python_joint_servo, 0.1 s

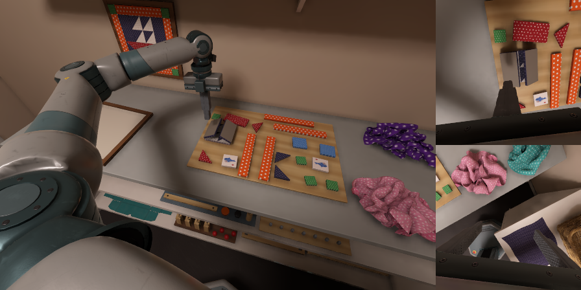R joints 104 68 -80 123 -72 106 -102, 452 -365 274, 0 0 -100, -32 -95 0, 128. L joints 76 60 -71 94 90 -96 52, 601 417 113, -4 -11 -99, 33 -94 9, 0. Torso joints 662. Base. Head 34 47. Camera 121 45 587, 57 38 -73, 56 -83 0
right.servo_j([1.819, 1.182, -1.389, 2.155, -1.260, 1.852, -1.785])
right.gripper.move(0.128)
left.servo_j([1.329, 1.046, -1.231, 1.636, 1.567, -1.680, 0.910])
left.gripper.move(0.000)
torso.move(0.662)
base.move(0.000, 0.000, 0.000)
head.move(0.592, 0.813)

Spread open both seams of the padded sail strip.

right.servo_j([1.820, 1.182, -1.388, 2.155, -1.258, 1.853, -1.785])
left.servo_j([1.402, 0.991, -1.307, 1.629, 1.535, -1.681, 0.958])
